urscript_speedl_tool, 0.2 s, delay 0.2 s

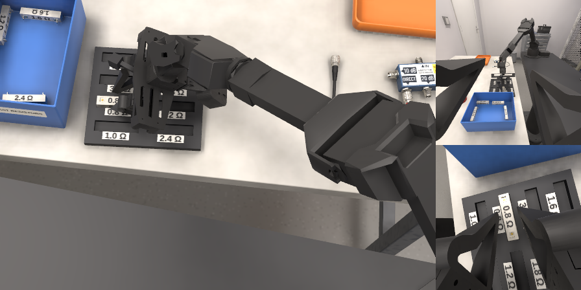R -110 956 425, -54 84 2, 3 -1 100, 28. L -366 660 441, 99 5 -14, -15 22 -96, 66. Camera 978, 4 94 35, 100 -4 0

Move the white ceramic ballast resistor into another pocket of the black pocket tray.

speedl(in_tool([0.047, -0.001, -0.075, 0.01, 0.01, -0.04]), a=5) # right
rq_move(118) # right
speedl(in_tool([0.000, 0.000, 0.000, 0.00, 0.00, 0.00]), a=5) # left
rq_move(0) # left
